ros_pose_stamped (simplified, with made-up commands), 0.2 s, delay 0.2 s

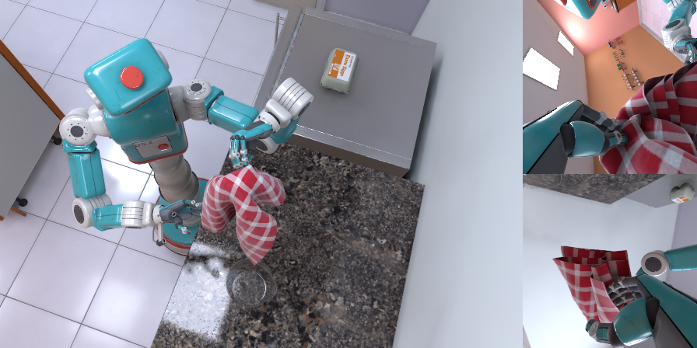R 373 77 1237, 73 44 53, -41 89 -19, 34, tips 10 9 82, 14 53 83, 3 53 83, -8 54 80, -19 55 72. L 335 188 1410, 85 -38 -37, 26 90 -34, 0, tips 10 -23 83, 14 -33 83, 2 -32 84, -8 -30 79, -17 -30 72. Camera 614 129 2122, -34 12 -93, 27 96 3
right_pose: {position: {x: 0.3729, y: 0.0769, z: 1.2375}, orientation: {x: -0.184, y: 0.450, z: 0.140, w: 0.862}}
right_gripper: {position: 0.0336}
right_thumb: {thumb_x: 0.0099, thumb_y: 0.0092, thumb_z: 0.0818}
right_index: {index_x: 0.0138, index_y: 0.0527, index_z: 0.0828}
right_middle: {middle_x: 0.0027, middle_y: 0.0527, middle_z: 0.0828}
right_ring: {ring_x: -0.0082, ring_y: 0.0536, ring_z: 0.0804}
right_little: {little_x: -0.0186, little_y: 0.0545, little_z: 0.0720}
left_pose: {position: {x: 0.3347, y: 0.1876, z: 1.4100}, orientation: {x: 0.020, y: 0.828, z: -0.218, w: 0.516}}
left_gripper: {position: 0.0000}
left_thumb: {thumb_x: 0.0103, thumb_y: -0.0229, thumb_z: 0.0834}
left_index: {index_x: 0.0144, index_y: -0.0332, index_z: 0.0829}
left_middle: {middle_x: 0.0024, middle_y: -0.0324, middle_z: 0.0840}
left_ring: {ring_x: -0.0083, ring_y: -0.0301, ring_z: 0.0793}
left_little: {little_x: -0.0173, little_y: -0.0302, little_z: 0.0724}

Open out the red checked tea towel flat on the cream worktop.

right_pose: {position: {x: 0.3762, y: 0.0789, z: 1.2406}, orientation: {x: -0.184, y: 0.450, z: 0.140, w: 0.862}}
right_gripper: {position: 0.0341}
right_thumb: {thumb_x: 0.0100, thumb_y: 0.0089, thumb_z: 0.0819}
right_index: {index_x: 0.0138, index_y: 0.0532, index_z: 0.0828}
right_middle: {middle_x: 0.0027, middle_y: 0.0528, middle_z: 0.0828}
right_ring: {ring_x: -0.0082, ring_y: 0.0542, ring_z: 0.0804}
right_little: {little_x: -0.0186, little_y: 0.0551, little_z: 0.0721}
left_pose: {position: {x: 0.3346, y: 0.1875, z: 1.4102}, orientation: {x: 0.020, y: 0.828, z: -0.218, w: 0.516}}
left_thumb: {thumb_x: 0.0169, thumb_y: -0.0642, thumb_z: 0.0527}
left_index: {index_x: 0.0104, index_y: -0.0099, index_z: 0.0678}
left_middle: {middle_x: 0.0041, middle_y: -0.0188, middle_z: 0.0750}
left_ring: {ring_x: -0.0072, ring_y: -0.0266, ring_z: 0.0776}
left_little: {little_x: -0.0178, little_y: -0.0309, little_z: 0.0723}
